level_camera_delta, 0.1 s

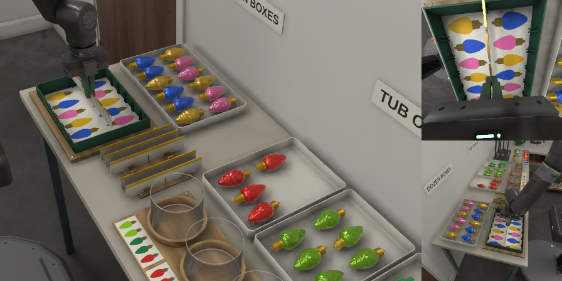R -293 888 1204, 3 100 -5, 85 0 53, 2. Base. Camera 1722, 3 66 75, 100 -4 0

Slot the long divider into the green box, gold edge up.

R499508501502500501498 B500500500
